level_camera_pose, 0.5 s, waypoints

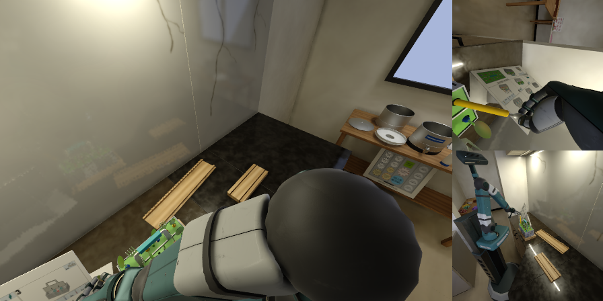R -328 560 95, -57 59 58, -69 5 -72, 0, tips 15 40 124, 24 54 125, 6 55 125. Base. Camera 820, 0 69 72, 100 0 0
R418640274443559558431505428000t500500500i500500500m500500500 B500500500

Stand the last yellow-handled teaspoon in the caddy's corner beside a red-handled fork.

R417643274444559558431505428000t502509497i499494497m499496498
